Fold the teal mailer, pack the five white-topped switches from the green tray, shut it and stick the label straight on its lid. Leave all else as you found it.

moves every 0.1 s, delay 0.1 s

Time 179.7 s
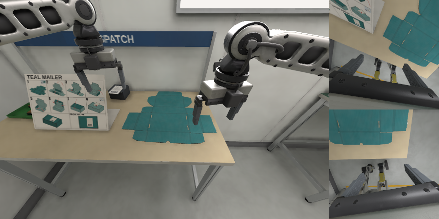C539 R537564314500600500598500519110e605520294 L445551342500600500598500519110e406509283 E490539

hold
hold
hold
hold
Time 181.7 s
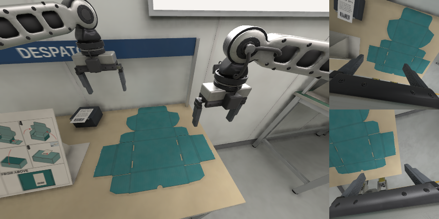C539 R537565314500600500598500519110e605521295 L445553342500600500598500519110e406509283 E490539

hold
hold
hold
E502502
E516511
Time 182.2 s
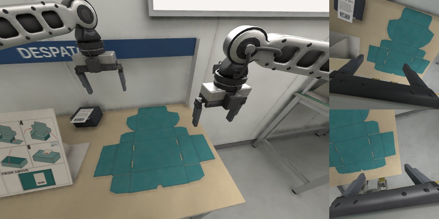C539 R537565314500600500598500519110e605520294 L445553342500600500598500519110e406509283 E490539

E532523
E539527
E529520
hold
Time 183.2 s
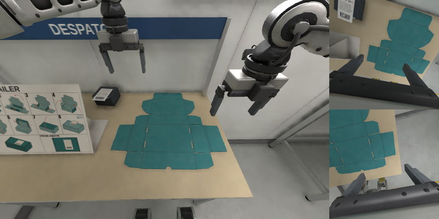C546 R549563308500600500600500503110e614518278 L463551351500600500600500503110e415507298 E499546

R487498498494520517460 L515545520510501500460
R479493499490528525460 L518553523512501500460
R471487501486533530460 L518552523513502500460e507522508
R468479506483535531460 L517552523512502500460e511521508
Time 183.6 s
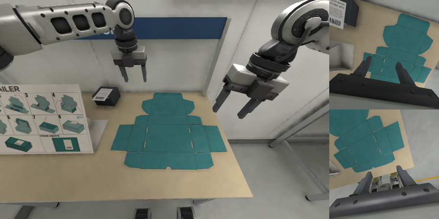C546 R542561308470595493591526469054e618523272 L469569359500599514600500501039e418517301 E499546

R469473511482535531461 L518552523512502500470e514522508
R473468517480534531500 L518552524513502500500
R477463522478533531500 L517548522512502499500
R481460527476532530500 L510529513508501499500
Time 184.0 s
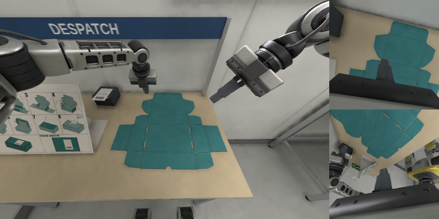C546 R529548314427568496544542420000e621526267 L477592369500595531600500498000e425528305 E499546

R486459531474531530500 L503509504
R492458534473529531500e502501495 L500500501
R498459538472528531500
R505462542471527531500
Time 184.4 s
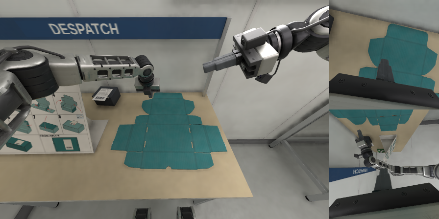C546 R524530328406531516487510401000e622527266 L478597371501593536600500498000e425529305 E499546

R509466543470525531500
R514470545470523531500
R517476546469522532500
R520483546469521533500
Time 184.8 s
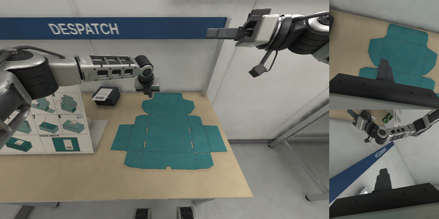C546 R529515348410500544461453421000e621528267 L478597371501593536600500498000e425529305 E499546

R522489546468520533500
R523497545468519533500
R524504542468519533500
R523514539468518533500
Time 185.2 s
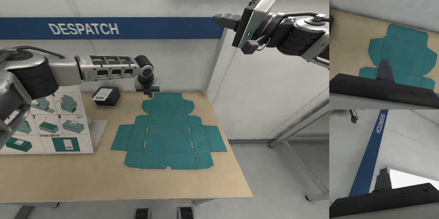C546 R538512368431489572481408467000e619526271 L478597371501593536600500498000e425529305 E499546

R521520537468518533500
R518530533467519532500
R515536527467520531500
R511543521467520531500
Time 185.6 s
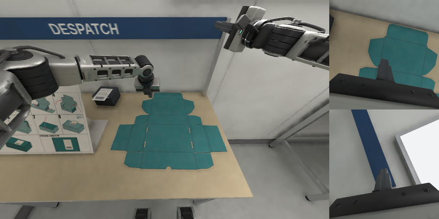C546 R548522384458503591528405516000e615525278 L478597371501593536600500498000e425529305 E499546

R508549515467521530500
R503554506466523529500
R498557498465524527500
R494559488465525524500
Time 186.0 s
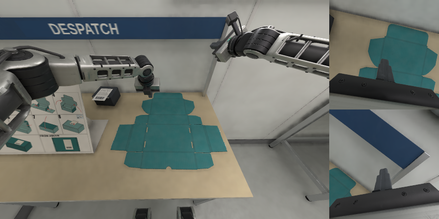C546 R550545389481538590574445539000e608527286 L478597371501593536600500498000e425529305 E499546

R489559479464526522500
R486558468463528518500e479504519
R483554460463528514500e478503519 Le501498500
R484542459468524509500e481504516
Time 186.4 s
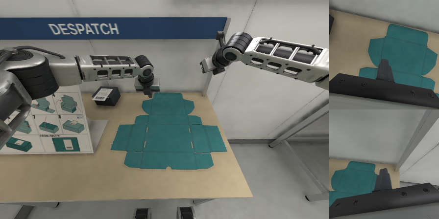C546 R545572377495578562598490520000e599530295 L478597371501593536600500498000e425529305 E499546

R488532465475519505500e484505512
R493530483486511502500
R498533501
R501534510
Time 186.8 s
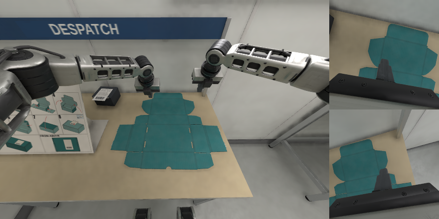C546 R541586366501593536600500497000e594534299 L478597371501593536600500498000e425529305 E499546

R501531510
R500518506
R500505502
hold
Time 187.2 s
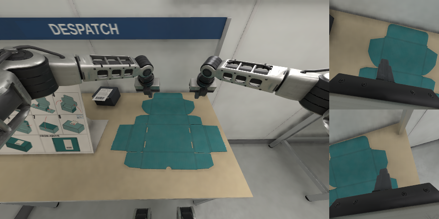C546 R541597370501593536600500497000e591538299 L478597371501593536600500498000e425529305 E499546

hold
R506514506 L511518508500501497500
R512529512500499500500 L523536516500502493500
R515536515e495512501 L528543519499503492500
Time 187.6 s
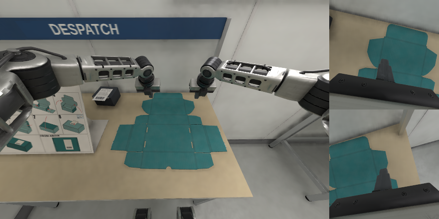C546 R543601371501593536600500498000e591541300 L482602374504593536600497497000e430535306 E499546

R514533514 L525540518500502492500
R514532513 L516531511501501495500
R513531512 L507522505
R508519508 L501515502
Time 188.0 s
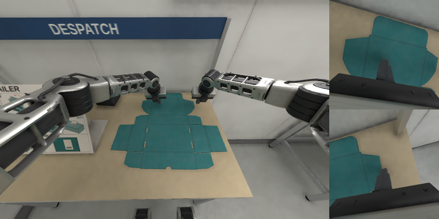C546 R549616378501593536600500499000e587547300 L490618379514593535599488494000e441546305 E499546

L500511500
L500510500
L501510500
R501501501 L501511500
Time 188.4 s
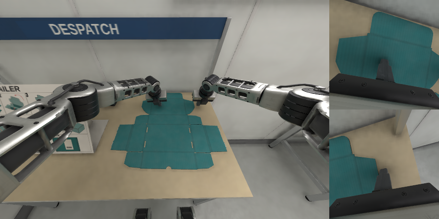C545 R550619379501593536600500499000e587548301 L490621380514592536599487494000e443549305 E499546

hold
hold
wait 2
R500502503
hold
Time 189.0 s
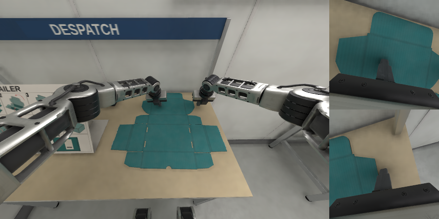C545 R550619380501593536600500498000e586548301 L490621380514592536599488494000e443549305 E499546

hold
hold
R497508503
R494513504500500499500
R492510503
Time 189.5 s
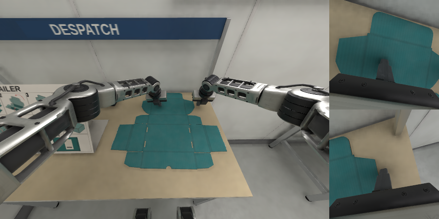C545 R549621380501593536600500498000e584550302 L490621380514592536599488494000e443549305 E499546

R492504502499500499500
R491503502 L501511500
R492501501500499501500
R494495501500497507500
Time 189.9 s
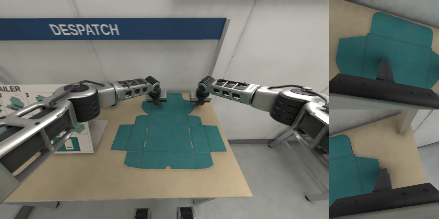C545 R547622381503593536600498498000e582550302 L490621380514592536599488494000e443549305 E499546

R492488502500495513500
R486482502500493517500
R480480502500493517500
R473485502500495513500
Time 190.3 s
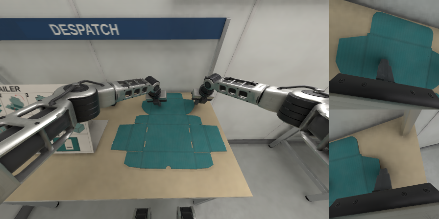C545 R545616381483592535599516505000e588549300 L490621380513592536599488494000e442549305 E499546

R467492501500497508500
R462499501500499501500e484497508 L502511499499501499500
R460506500499500496500e475496513
R469507502500502494500
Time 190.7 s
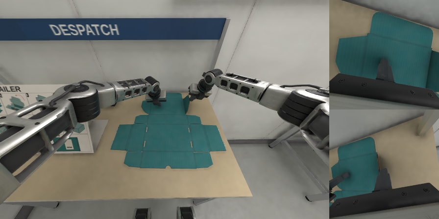C545 R533612381477591535597522508000e582548303 L490621381514592536599488494000e443549305 E499546

R473511501500502495500
R478517501
R483519501
R490515500
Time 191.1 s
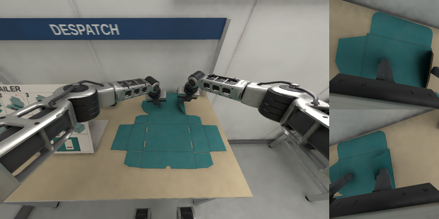C545 R522617381483592536599516505000e573551305 L490621381514592536599488494000e443549305 E499546

R495511500 L500509498
R497511500 L489497499499500501500
R499512500 L473485499499499503500e475484503
L452484502500497505500e464481501
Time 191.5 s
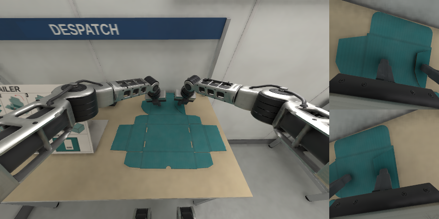C546 R520620381483592536598516506000e571552305 L486620380512593536599489494000e436545305 E499546

R501512499 L440494502499497507500e463487497
L439505502499497507500e467495494
L447511502500498505500e474500494
L469510501500499503500e486502496
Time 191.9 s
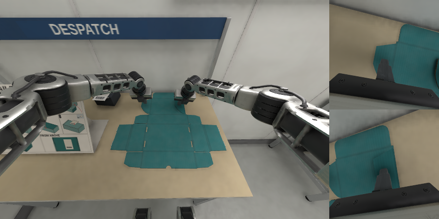C545 R520620381482591536598517506000e572552305 L461617380502593536600498499000e422542304 E499546

hold
R500512499
L500501502
hold
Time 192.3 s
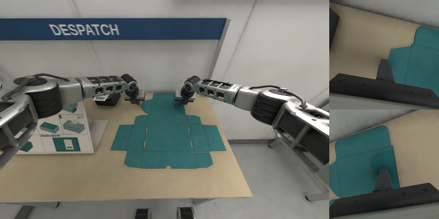C545 R520620381482591536598517506000e571552305 L456619380500593536600500499000e421543303 E499546

hold
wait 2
L500502501
L500503502
hold
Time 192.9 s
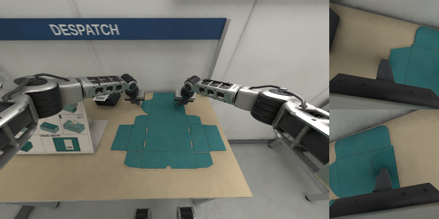C545 R520620381483591536598516506000e572552305 L456619381500593536600500499000e421543303 E499546

hold
hold
L501507502499500501500
L502512503499499502500
L506510503
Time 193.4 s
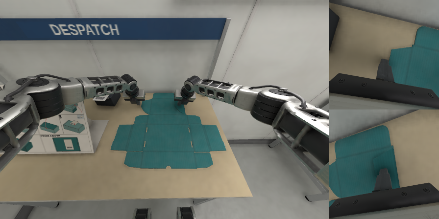C545 R520620381483591536598516506000e572552305 L457621381499593536600501499000e424545304 E499546

L508504502
L508502501
L507501501500501498500
L508495501500503492500
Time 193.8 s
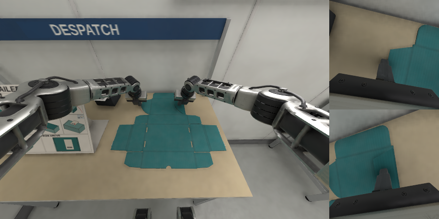C545 R520620381483592536599516506000e572552305 L458622381497593536600503501000e426545304 E499546

L510487501500505486500
L515482501500507483500
L521481501500507483500
L528485501500506487500
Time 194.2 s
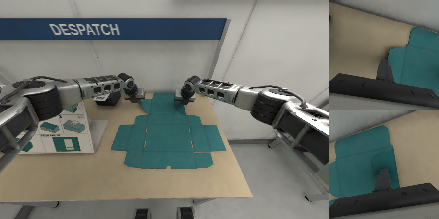C545 R521620381483592536599516506000e572552305 L460616382517592535599484494000e418544302 E499546

L534492500500504492500
L539499499500501499500
R498512499 L540507498499499505500e530496510
L531507501500498506500e530496508
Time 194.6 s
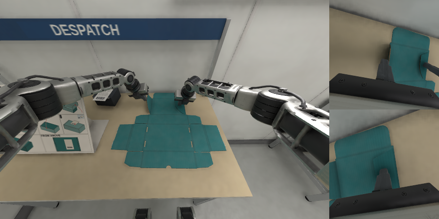C545 R520620381483591537599516506000e572552305 L473612381523591535597478491000e424543304 E499546

L527511501500498504500e529502505
L522516501
L517518501
L511515500
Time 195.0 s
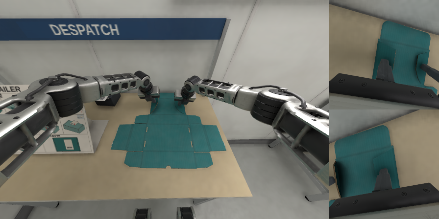C545 R520620381483592536599516506000e571552305 L483617381517592536599484493000e435546305 E499546

L506512500
L502512501
L501512501
L500512501
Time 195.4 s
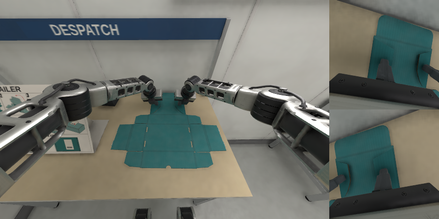C545 R521620382483591537599516506000e571552306 L485620382518592536598484493000e437548306 E499546

L501510499
L502503491496500501500
L504495481492500501500
L505494473487500501500
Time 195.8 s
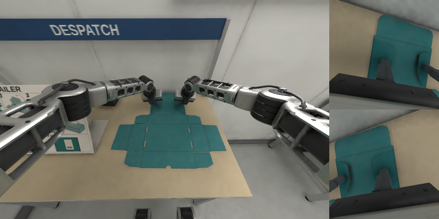C546 R520620381483592536599516506000e572552305 L486620378517593533599484494000e435546305 E499546

L504496470483500502500
L504499469481500502500
L504501468482500502500e505497501
L504507463487500501500e491497499
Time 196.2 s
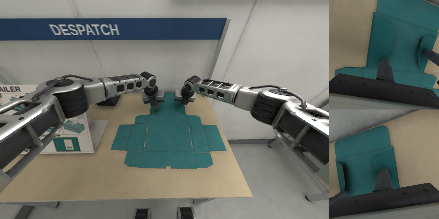C545 R520620381483592536599516506000e571552305 L488618365515598509599485498000e436545306 E499546

L503511461493500500500e482500499
L501513475
R500510499 L500512493499500500500
R509497497 L500512501
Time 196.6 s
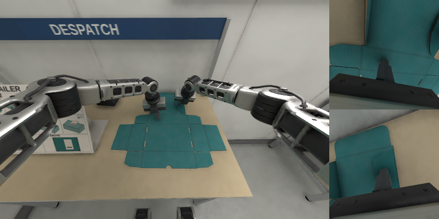C545 R521620381483592536599516506000e572552305 L489622351514599501599486499000e431545305 E499546

R521484494 L500512502
R537479488e541485489 L499512502
R546487480499500500500e548488482 L499512501
R543499474494500498500e538491483
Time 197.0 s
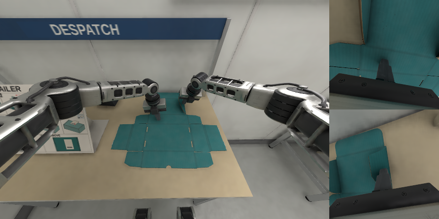C545 R532614376483592536599516506000e588547300 L489622352514599500599486499000e432546305 E499546

R534506470488501495500
R527510468484501493500
R523514466483501492500
R521515466482502492500
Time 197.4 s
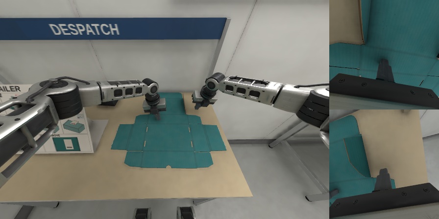C545 R547616363491598519600509502000e595545297 L489622352514599500599486499000e432546305 E499546

R519514469483502492500
R512509481489501495500
hold
hold
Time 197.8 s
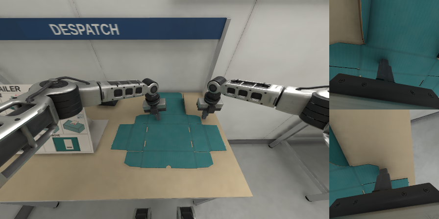C545 R553620351500600500600500499000e595546296 L489622352514599500599486499000e431546305 E499546

hold
R500507502500500499500
R499513502500500498500
R495510501
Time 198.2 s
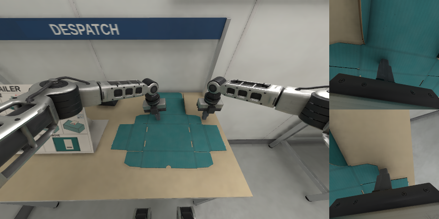C545 R553622352501600500600499499000e594547297 L489622352514599500599486499000e431546305 E499546

R491503501
R491503501
R493501502500500502500
R493494501500500508500
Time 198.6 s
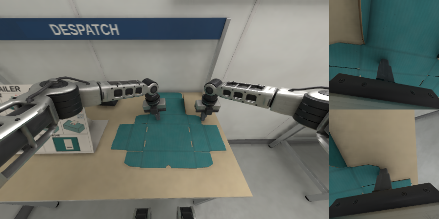C545 R551623352503600500600497499000e593547297 L489622352514599500599486499000e431546305 E499546

R491485502500499514500
R484478502500499518500
R478476502500500519500e511495493
R468483501500499515500
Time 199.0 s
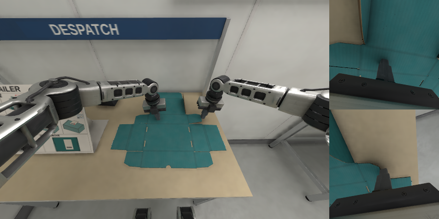C545 R549615352484599500599516499000e599546294 L489622352514599500599486499000e431546305 E499546

R460492501500499508500
R460499501499500500500
R465499502500500495500
R467505502500500494500
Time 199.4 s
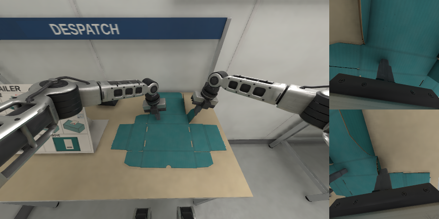C545 R534611352477597500597523499000e591546299 L489622352514599500599486499000e432545305 E499546

R469513502500500495500
R475518502
R482521501
R490518501e490504503
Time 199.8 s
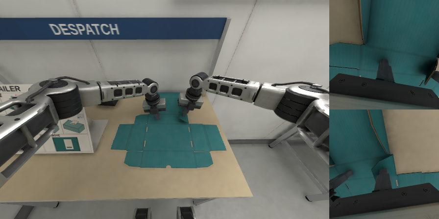C545 R522617352483599500599517499000e581549303 L489622352514599500599486499000e432545305 E499546

R495513501e494502502 L499510501
R498511502 L493497501
R500513501 L484485501500500502500
L466484502500500504500
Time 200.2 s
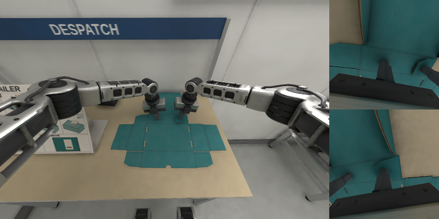C546 R519620352482598500598518500000e580550303 L487620351513599500599487499000e428543305 E499546

R501513500 L450492503500500506500e469487494
L443498503500500506500e466488491
L444499502500500506500e470491491
L450508502499500506500
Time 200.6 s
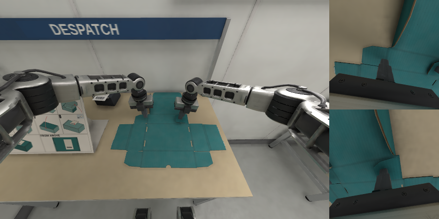C545 R519620352482598501598518500000e580550303 L465616352505600501600495499000e414538301 E499546

L459515502499500504500
L476513501
hold
hold
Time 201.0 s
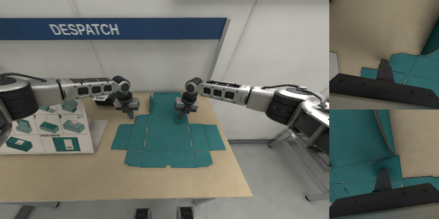C545 R520620352482598500598518500000e580550303 L451620352500600500600500499000e409540299 E499546

hold
L502507502500500501500
L504512502500499502500
L508510502
